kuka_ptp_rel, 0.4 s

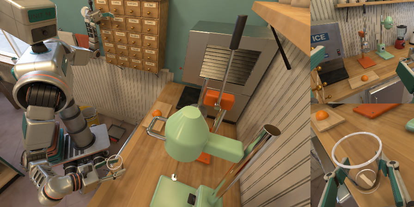R joints -28 7 73 122 -120 102 -90, 282 -568 57, 88 24 -42, 26 -96 0, 64. L joints 60 41 9 121 -101 97 -43, 424 226 564, 35 -93 -7, -90 -32 -29, 144. Torso joints 346. Camera 307 -945 752, 31 70 -64, 92 -39 2

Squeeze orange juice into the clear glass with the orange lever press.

R: PTP_REL {A1 3.84, A2 3.32, A3 -1.00, A4 5.57, A5 -4.48, A6 -0.82, A7 11.61}
R: GRIP(53.6)
L: PTP_REL {A1 -0.03, A2 -0.02, A3 -0.06, A4 -0.08, A5 -0.02, A6 -0.02, A7 -0.08}
